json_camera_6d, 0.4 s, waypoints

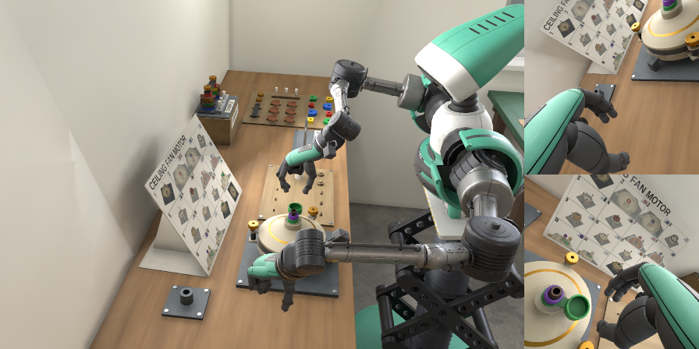R 92 36 1392, -4 86 51, -96 -17 21, 35, tips 15 22 124, 24 72 125, 6 72 124, -10 40 65, -21 39 59. L 25 252 1076, -2 86 51, 62 42 -67, 52, tips 15 -13 124, 23 -80 125, 6 -80 125, -10 -40 66, -21 -39 59. Base. Camera 926, 3 -85 -52
{"right": {"position": [0.092, 0.036, 1.392], "rotation": [-0.263, 0.487, -0.833, -0.964, -0.168, 0.206], "gripper": 0.035, "thumb": [0.015, 0.022, 0.124], "index": [0.024, 0.072, 0.125], "middle": [0.006, 0.072, 0.124], "ring": [-0.010, 0.040, 0.065], "little": [-0.021, 0.039, 0.059]}, "left": {"position": [0.025, 0.252, 1.076], "rotation": [0.784, -0.302, 0.542, 0.620, 0.415, -0.666], "gripper": 0.052, "thumb": [0.015, -0.013, 0.124], "index": [0.023, -0.080, 0.125], "middle": [0.006, -0.080, 0.125], "ring": [-0.010, -0.040, 0.066], "little": [-0.021, -0.039, 0.059]}, "base": [0.000, 0.000, 0.000]}

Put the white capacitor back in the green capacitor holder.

{"right": {"position": [0.110, -0.025, 1.542], "rotation": [-0.181, 0.501, -0.847, -0.983, -0.119, 0.139], "gripper": 0.052, "thumb": [0.015, 0.013, 0.124], "index": [0.024, 0.080, 0.125], "middle": [0.006, 0.080, 0.125], "ring": [-0.010, 0.041, 0.066], "little": [-0.021, 0.039, 0.060]}, "left": {"position": [0.025, 0.253, 1.076], "rotation": [0.784, -0.302, 0.542, 0.620, 0.415, -0.666], "gripper": 0.052, "thumb": [0.015, -0.014, 0.124], "index": [0.023, -0.080, 0.125], "middle": [0.006, -0.081, 0.125], "ring": [-0.010, -0.040, 0.066], "little": [-0.021, -0.039, 0.060]}, "base": [0.000, 0.000, 0.000]}
